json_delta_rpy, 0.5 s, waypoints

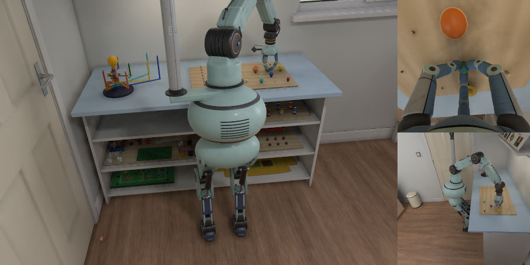R 451 -365 814, 0 0 -100, 74 -68 0, 15, tips 0 -15 146, 13 7 146, -14 8 146. Base. Camera -1275 254 1536, 84 -9 -54, -14 -99 -5

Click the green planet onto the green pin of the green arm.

{"arm": {"position": {"x": -0.4, "y": 1.9, "z": 21.3}, "grip": 0.00, "thumb": {"thumb_x": 0.0, "thumb_y": 14.1, "thumb_z": -6.8}, "index": {"index_x": -16.6, "index_y": -9.8, "index_z": -10.5}, "middle": {"middle_x": 18.3, "middle_y": -11.0, "middle_z": -10.6}}}
